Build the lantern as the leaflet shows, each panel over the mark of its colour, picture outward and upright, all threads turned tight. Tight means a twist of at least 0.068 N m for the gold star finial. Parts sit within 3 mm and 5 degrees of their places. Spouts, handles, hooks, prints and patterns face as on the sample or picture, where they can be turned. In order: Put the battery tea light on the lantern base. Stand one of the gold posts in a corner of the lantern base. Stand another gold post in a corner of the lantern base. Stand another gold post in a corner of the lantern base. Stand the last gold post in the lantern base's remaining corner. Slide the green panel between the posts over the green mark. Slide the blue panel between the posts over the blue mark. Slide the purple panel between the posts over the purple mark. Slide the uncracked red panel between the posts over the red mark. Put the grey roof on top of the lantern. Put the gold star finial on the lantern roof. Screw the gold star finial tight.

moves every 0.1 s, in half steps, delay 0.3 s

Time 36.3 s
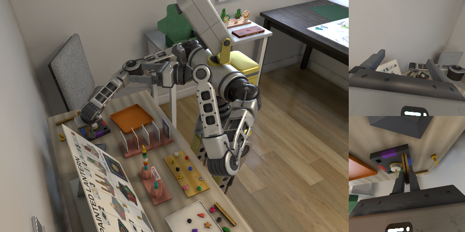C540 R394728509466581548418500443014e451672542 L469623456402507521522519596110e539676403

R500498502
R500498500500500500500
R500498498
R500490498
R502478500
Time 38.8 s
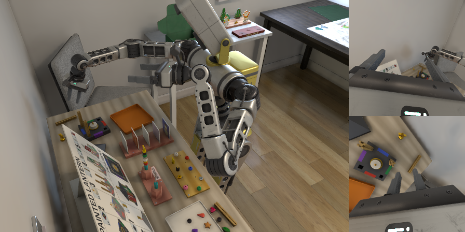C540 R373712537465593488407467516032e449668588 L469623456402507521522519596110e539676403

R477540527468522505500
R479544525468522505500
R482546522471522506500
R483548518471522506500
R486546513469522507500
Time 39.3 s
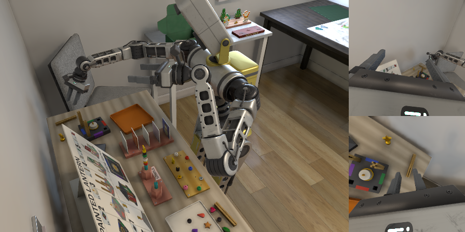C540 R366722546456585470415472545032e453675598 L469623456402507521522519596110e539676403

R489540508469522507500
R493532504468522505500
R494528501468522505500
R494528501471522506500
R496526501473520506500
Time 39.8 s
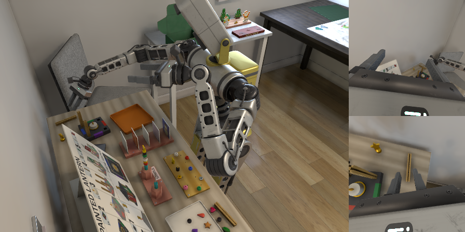C540 R363733549444571458429484568032e458683604 L469623456402507521522519596110e539676403

R498520500477516505500
R498514500484512503500
R498510500492506502500
R500510498
R500508498
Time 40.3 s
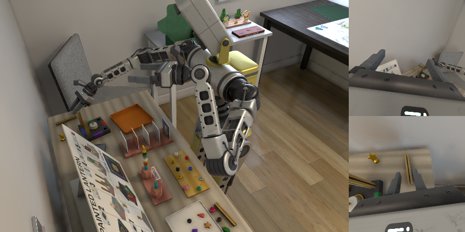C540 R362739550433558453442499581032e461689606 L469623456402507521522519596110e539676403

R500504500
hold
hold
hold
R496508499
R492518500
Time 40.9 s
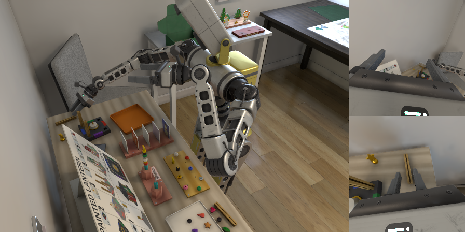C540 R362741549433557453443500582032e461690605 L469623456402507521522519596110e539676403

R491528496
R491532496
R493526497
R496514499
R498506498
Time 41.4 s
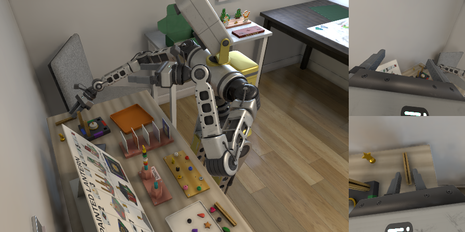C540 R360746549433557453442500582032e460693601 L469623456402507521522519596110e539676403

hold
hold
R500500500500500500468
hold
hold
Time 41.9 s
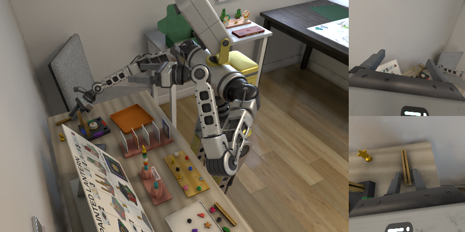C540 R359748549433557453442500582032e460694599 L469623456402507521522519596110e539676403

hold
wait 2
R500488500500500498500
R502478500499502496500
R504472501498506488500
R506470501496512480500
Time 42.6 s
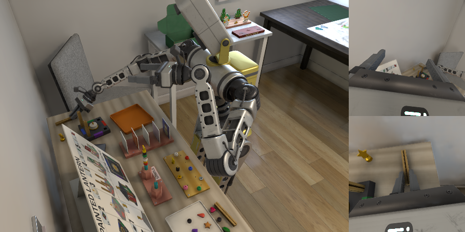C540 R359747548433558453443500582014e460694599 L469623456402507521522519596110e539676403

R509470502497520474500
R512474499496522470500
R513474501495522468500
R514476499495522468500
R516476499495524468500
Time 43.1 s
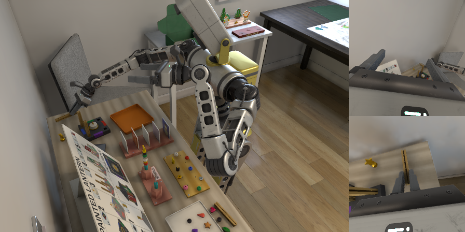C540 R361740549439568459455513589014e458686602 L469623456402507521522519596110e539676403

R518476498494522471500
R518476498494522471500
R520476498495522468500
R520476498495522468500
R522478495495522468500
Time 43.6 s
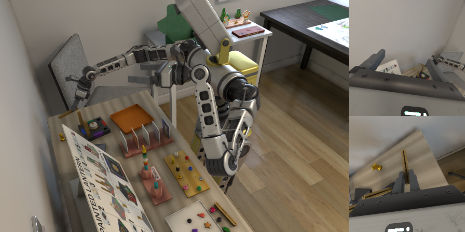C540 R366733548454582467481527594014e455681600 L469623456402507521522519596110e539676403

R523480495493522469500
R525480495494522471500
R527480494496522470500
R529482494495522468500
R530482496495522468500
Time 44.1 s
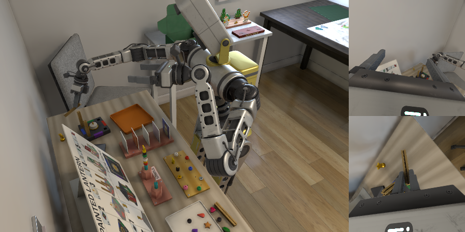C540 R372727547473591470511534593014e452677595 L469623456402507521522519596110e539676403

R531484493495522468500
R531486493495522468500
R533488493494522471500
R533488491494522471500
R533490493495522468500
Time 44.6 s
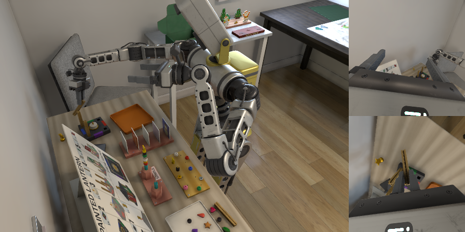C540 R381722546495595469540530586014e450674591 L469623456402507521522519596110e539676403

R535492491495522468500
R535494491495522468500
R535498491493522469500
R535500491494522471500
R533502491496520470500
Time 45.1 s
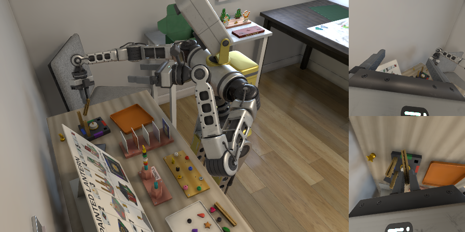C540 R390719543515592463565519574014e449673589 L469623456402507521522519596110e539676403

R527502492496520470500
R519502494495516477500
R512502498497510484500
R506506499498506492500
R500510500
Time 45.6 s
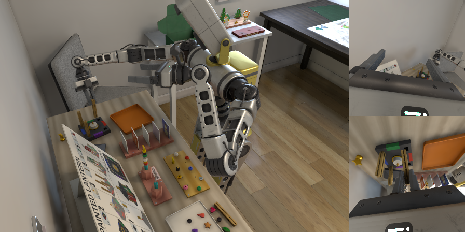C540 R398720541531583454581503559014e450676588 L469623456402507521522519596110e539676403

R498508500
hold
hold
hold
R500502500
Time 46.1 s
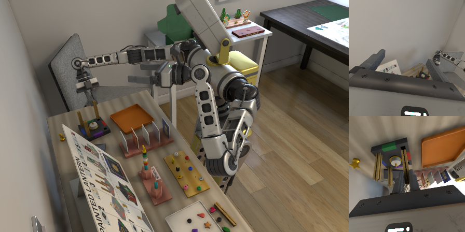C540 R398721541532582452582501557014e450677588 L469623456402507521522519596110e539676403

R500504502
R498508502502500500500
R496510503
R498512502
R500516500
R500520500
R498526500
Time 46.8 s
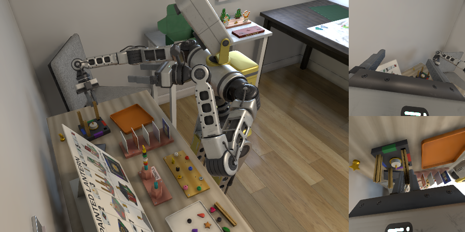C540 R398723541533582453582500557014e450677587 L469623456402507521522519596110e539676403

R498530502
R500532502
R500532500
R500538500
R498544500
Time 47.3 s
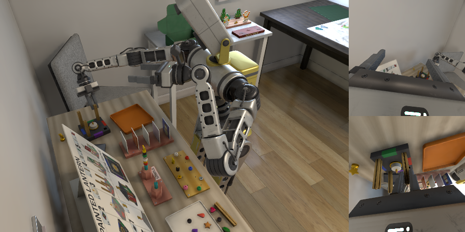C540 R398729541533582452582500557014e450679585 L469623456402507521522519596110e539676403

R500548500
R500550500
hold
R500550502506500501500
hold
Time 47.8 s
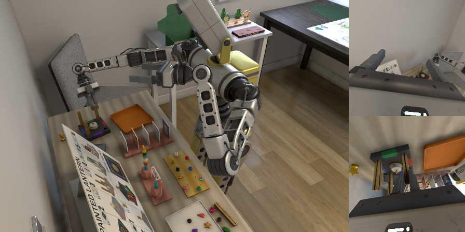C540 R398729541533581451582501557014e449679584 L470623456402507521522519596110e539676403

hold
R500534502 L502500489505496497460
R498518500 L518500478511492492460
R500508502 L539498461518488488460
R500502502504500501518 L557500449525484484462
R500500502504500501500 L568506445529482482500
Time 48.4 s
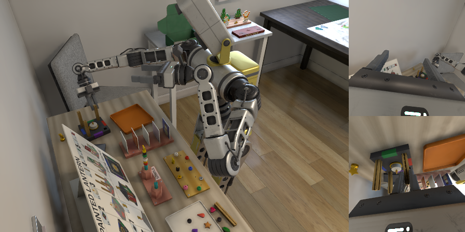C540 R398729541533581451582501557014e449679585 L472623454402509518519515597070e541675402

R498498502 L570510442529482482500
R498490500 L570518442529482482500
R498482500 L568522445529480482500
R498468502 L566528445527480482500
R499452506 L566534445527482482500
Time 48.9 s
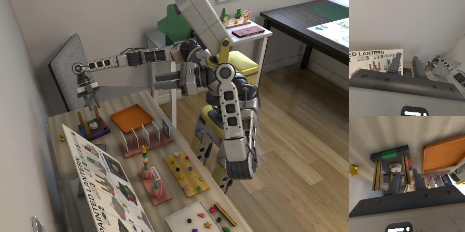C540 R398728541533582453582500557032e450679585 L490625438403521506503487599032e556673397

R508436507 L565540448529482482500e570522504
R516422509 L563544450529480482500e571524507
R532414516 L561548452529480482500e564530511
R545412519 L560554453529482482500e559536516
R560416524 L556558455527482482500e551540520
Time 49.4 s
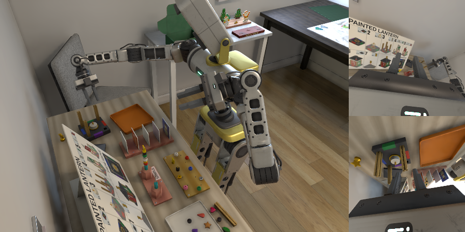C540 R399713543533582454582500557032e450673591 L508634423407537497481462591032e575678397

R572426530 L554560458527480482500e546538523
R583444534 L553564460529480482500e540542526
R589460536 L549570463529480482500e541544530
R589476536 L546574464529480482500e546542535
R580490532 L544576468529482482500e554538542
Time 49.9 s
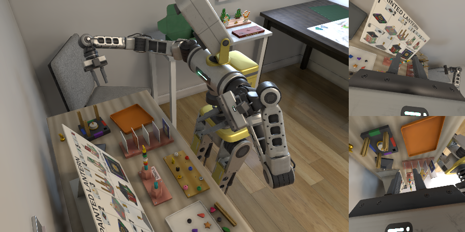C540 R417692550532583454582500557032e459668610 L524650412416554493459445572032e588690403

R558500523 L541578471527482482500e557532545
R533506511 L539580473527482482500e559526549
R513506505 L535582474529480482500e564516552
L532584477529480482500e566506553
R500500500 L531584481529482482500e566494551
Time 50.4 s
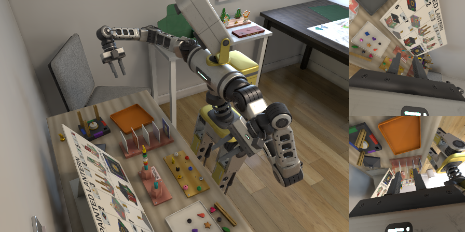C540 R435689557532582453582500557032e472665625 L536671403427568496438437547032e603700414

L531584481529482482500e566482550
L527586484527480482500e554480542
L526586486527480482500e533492532
L524586489529482482500
L522584489529482482500
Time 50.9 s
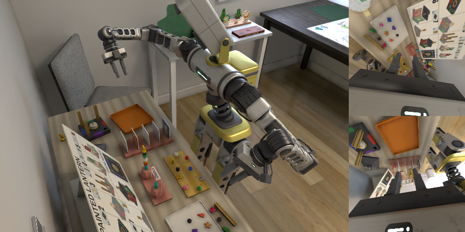C540 R436689557533582453582500557032e472665626 L544695397440580504422440517032e620698428

L519576492527482482500
L515564495527480482500
L512554498529480482500
L508548498529482482500
L508546498527482482500
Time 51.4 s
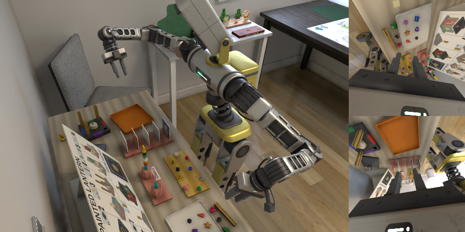C540 R436689557533582453582500557032e472665625 L550716395452586518412454487032e623698431

L508546500527482482500
L508546500529482482500
L508544500529480482500
L508544500527480484500
L508542500525482484500
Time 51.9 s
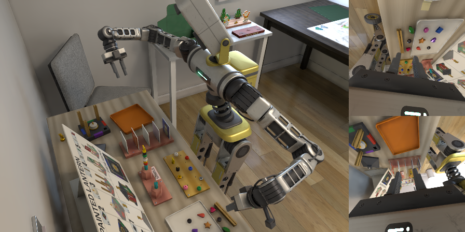C540 R436689557533582453582500557032e472665625 L552729395463586534411477461032e621695427

L506532499520486488500
L502522500514492491500
L502516500507496494500
L500512500
L500508500
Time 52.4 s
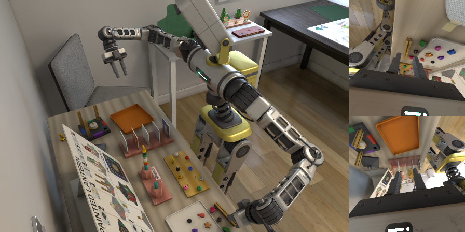C540 R436689557533582453582500557032e472665625 L554739395469582548416499446032e619694423

hold
hold
L500500500
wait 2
L500510502500498500500
L498520502500496502500
L498530502500496502500
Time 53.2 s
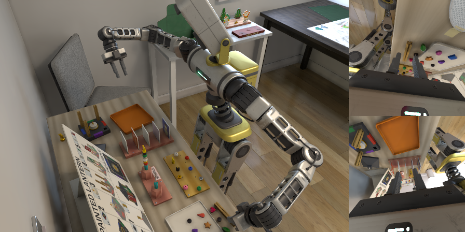C540 R436689557533582453582500557032e472665625 L554741395469582548416500446032e618694423

L498532502
L499526504
L498516502
hold
L500502500
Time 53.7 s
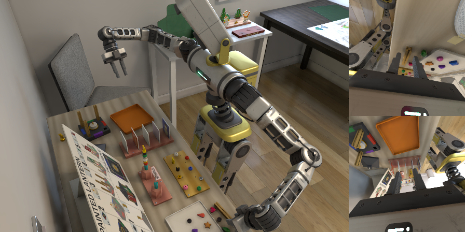C540 R436689557533582453582500557032e472665625 L554748395467582548417500444032e618696424

L500500500500498500468
hold
hold
hold
hold
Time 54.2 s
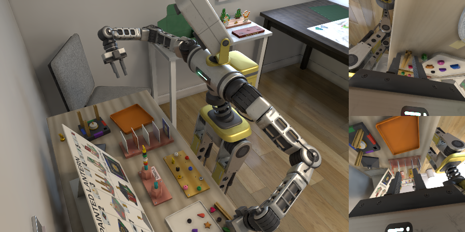C540 R436689557533582453582500557032e472665625 L554749396467582547418500443013e618696424

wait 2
Le491520508
Le486532513
L498496500e488528511
L500486502498502500500e495512505
L501468504496506503500e506492501
L501444512494512509500e522470499
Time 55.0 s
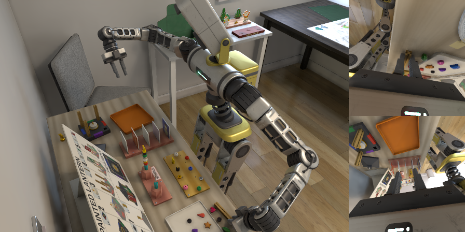C540 R436689557533582453582500557032e472665625 L554749396467582547418500443013e616701426

L497426523491518514500
L487422535488524519500
L477424544486526521500e503514516
L468432550487528523500e497520513
L459440556487528523500
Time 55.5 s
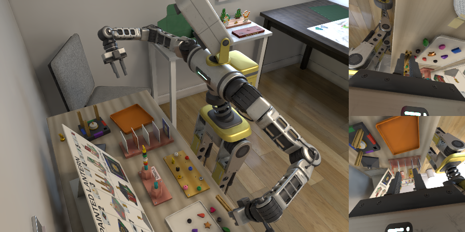C540 R436689557533582453582500557032e472665626 L553735399465582545413489452013e620698428

L449448560486528521500
L443454561484526522500
L442460563485526524500
L440464564487528523500
L438468564487528523500
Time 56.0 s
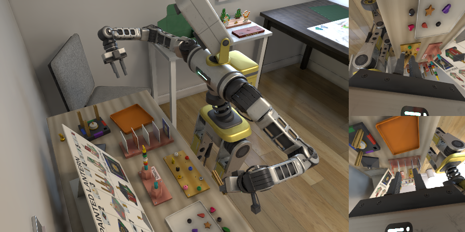C540 R436689557533582453582500557032e472665625 L542718414460581544408465480013e618701429

L436472565485526524500
L434476563485526524500
L432478563486528521500
L430480564486528521500
L431482560487526523500
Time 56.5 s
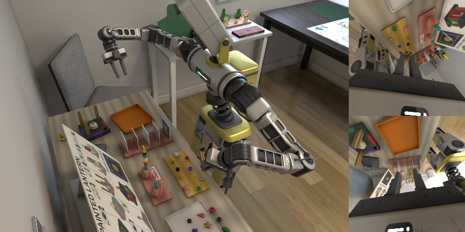C540 R436689557533582453582500557032e472665625 L525709432454578543417445510013e612700421

L439484552488522521500
L448488546490518519500
L453492540489516517500e453454461
L454494536491516514500e441494474
L454494534491516514500
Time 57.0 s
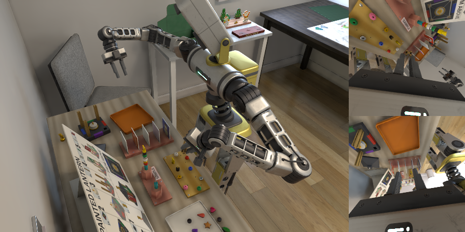C540 R436689557533582453582500557032e472665625 L508704449450574545434434536013e600687406

L454494536491516514500
L446492546489518517500
L434492557486524519500
L427494562484526522500
L427496562485526524500
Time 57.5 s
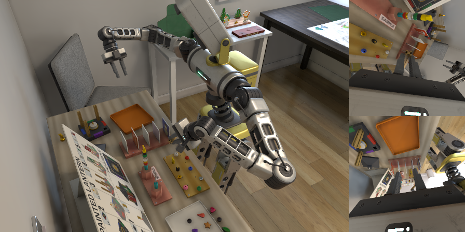C540 R436689557533582453582500557032e472665625 L495702460447571546451430552013e579694403

L429496562485526524500
L429496560484528522500
L427498560484528522500
L425502561487526523500
L426504558487526523500
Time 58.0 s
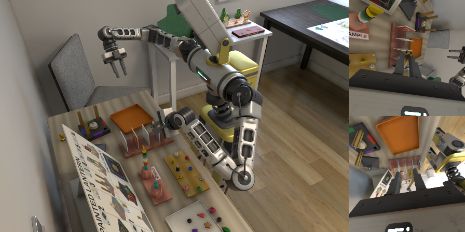C540 R436689557533582454582500557032e472665625 L476701477445567550482432571013e549704411

L426504556485526524500
L426506556485526524500
L426508556486526521500
L424510555486526521500
L423512553487526523500
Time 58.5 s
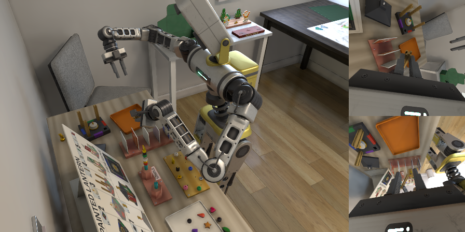C540 R436689557533582454582500557032e472665625 L456702494445563555516444581013e529703423

L425516553487526523500
L425520551487526523500
L422524547487526523500
L424528545485526524500
L428532538484526522500
